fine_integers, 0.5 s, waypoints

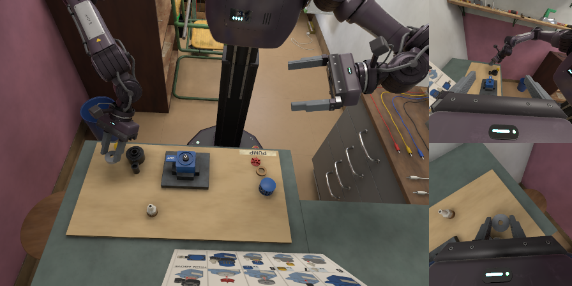R 505 -373 107, 53 -26 -81, -44 -90 0, 40. L 446 95 394, -1 -96 -29, -99 -2 10, 110. Base. Camera 910 -61 783, -59 -1 -81, -10 99 6
50483,-37288,10656,27905,-6398,9117,3968,44633,9545,39350,14730,-13384,9798,11000,0,0,0

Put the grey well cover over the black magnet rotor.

48328,-18306,15757,29809,-379,9654,3458,44711,9633,39320,14739,-13376,9791,11000,-4,-1,-1
